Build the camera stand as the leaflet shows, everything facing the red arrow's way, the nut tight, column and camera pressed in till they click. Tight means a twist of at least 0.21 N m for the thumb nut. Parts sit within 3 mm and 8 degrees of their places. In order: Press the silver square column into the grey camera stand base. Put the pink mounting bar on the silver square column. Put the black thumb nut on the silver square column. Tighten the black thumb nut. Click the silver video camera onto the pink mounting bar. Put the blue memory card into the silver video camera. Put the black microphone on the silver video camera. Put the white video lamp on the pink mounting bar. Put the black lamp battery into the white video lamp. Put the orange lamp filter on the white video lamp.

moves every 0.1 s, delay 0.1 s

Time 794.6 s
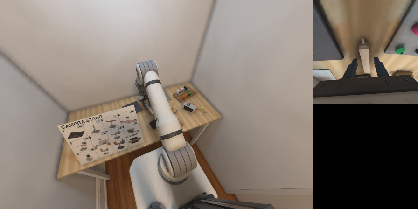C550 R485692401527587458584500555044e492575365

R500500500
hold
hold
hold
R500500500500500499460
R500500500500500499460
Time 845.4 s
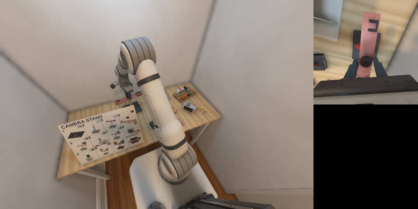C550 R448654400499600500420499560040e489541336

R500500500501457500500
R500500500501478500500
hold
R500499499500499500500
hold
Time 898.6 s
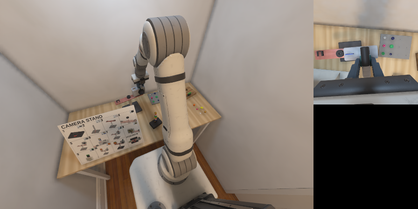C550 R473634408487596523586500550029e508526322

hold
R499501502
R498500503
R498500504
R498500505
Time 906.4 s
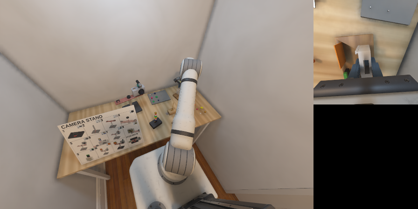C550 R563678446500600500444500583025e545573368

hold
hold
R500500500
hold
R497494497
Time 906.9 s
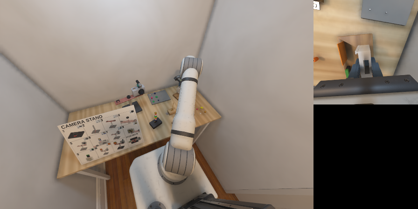C550 R563675446500600500444500583025e545571366

R492487494500501500500
R482479487500502500500
R471477478500502500500
R462477471500502500500
R458478467500503500500
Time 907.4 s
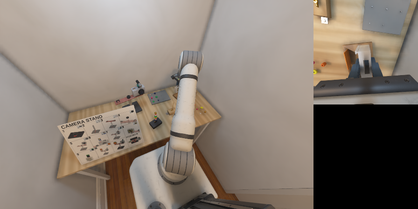C550 R552666437500600500446500584025e538557359

R456479466
R454480465499502501500
R454480465499503501500
R454480465
R454480466500502500500
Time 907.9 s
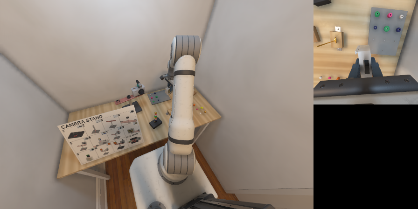C550 R531656421500600500450500587025e529543348

R454481466500502500500
R453482466499502500500
R453482467
R452483468499501501500
R451484468
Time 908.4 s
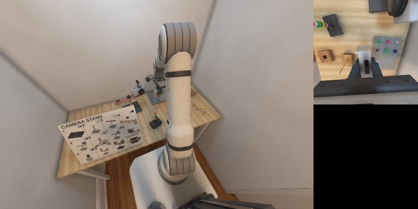C550 R504646402501600500453500588025e516529330

R449485469
R448486472
R447488474
R445490477
R443491480
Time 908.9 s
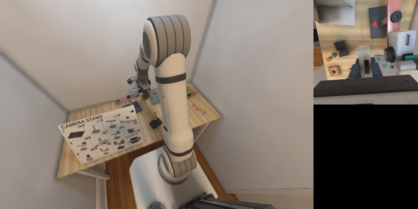C550 R480640389500600500453500588025e509525321

R442492484
R441493487500499501500
R440495490500498501500
R442498492
R446504495499499500500
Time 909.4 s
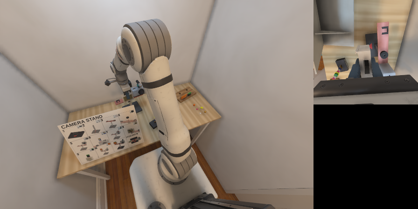C550 R447636382500600501451500587025e494528318

R457510497
R472516499500499501500
R487515499
R495507500
hold
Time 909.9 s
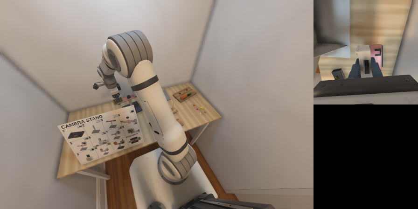C550 R433642381500600500450500587025e486533322

R500499500
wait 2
R498501504
R496502508
R495503510
R496503509
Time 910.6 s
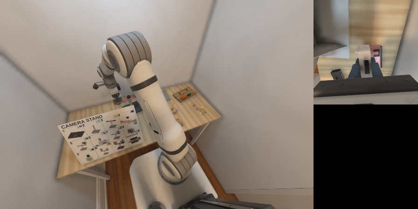C550 R432643383500600500450500587025e485535324

R497505506
R499506503
R500505500
R501505499
R500504500
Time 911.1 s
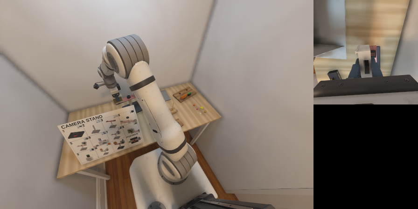C550 R431646385500600500450500587025e483537326

R500503500
R500502500
hold
hold
R499501501
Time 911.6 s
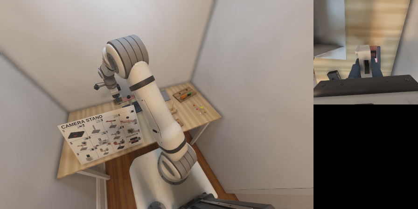C550 R431646385500600500450499587025e483537326

R498500503
R497500505
R497500505
R497500505
R497500506
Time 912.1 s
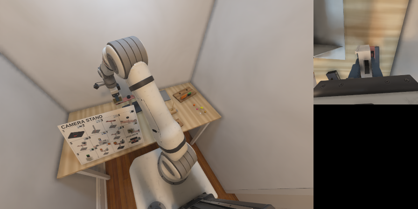C550 R430646387500600500450500587025e482538327

R497500507
R497500507
R497500505
R497500504
hold
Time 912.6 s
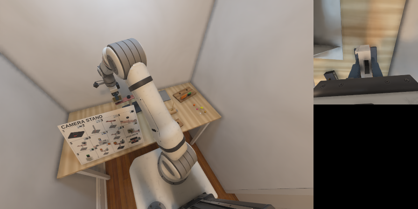C550 R428646390500600500450500587025e481540329

R499500502
hold
hold
R500500500501500500527
hold
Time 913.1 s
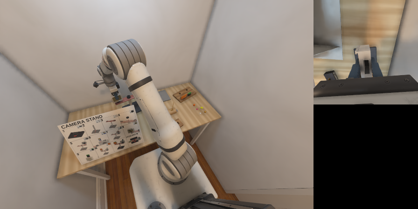C550 R428646390500600500450500587026e481541329

hold
R500498499
R501489499
R500479500
R500473500
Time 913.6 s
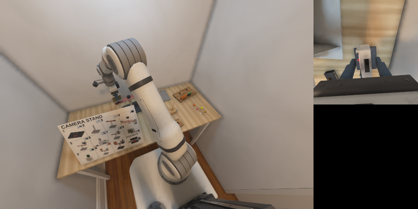C550 R428642390500600501450500587052e482539328

R500474500
R500484499
R500494500
R500500500
hold
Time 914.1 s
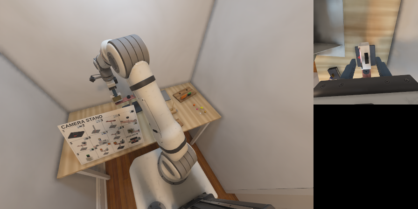C550 R428635390500600501450500587052e484537326

R502498500500500500480
R507490502
R514482505
R528477509
R540476513
